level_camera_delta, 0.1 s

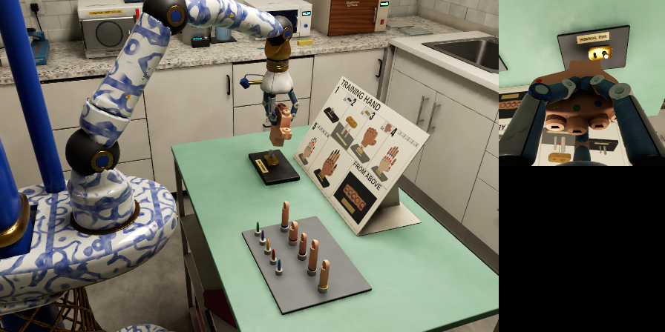R 78 530 1140, 0 100 -1, 34 1 94, 19, tips 0 -9 146, 7 2 146, -32 19 147. Base. Camera 715, 0 52 86, 100 -1 0

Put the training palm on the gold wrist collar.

R492514530500487500485t500507496i489496494m514491496 B500500500
